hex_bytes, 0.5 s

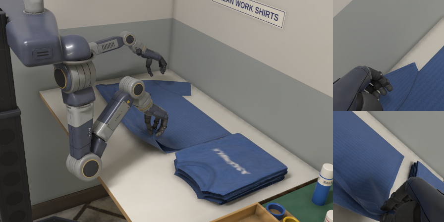R 4 792 1303, -3 100 -2, 85 3 53, 0, tips 15 36 125, 21 50 126, 3 53 128, -13 47 122, -27 49 110. L 5 790 1868, 20 98 6, -93 21 -29, 41, tips 15 -19 124, 21 -75 125, 4 -75 125, -12 -76 122, -27 -78 109. Base. Camera 1692, 3 47 88, 100 -7 0

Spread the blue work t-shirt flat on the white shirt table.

7FC9DB7E58FA7FC7F7FFF8008008008008008008008008008008008008008008008027FF801800800800918800800800800800800800800800800800800800800800800800800
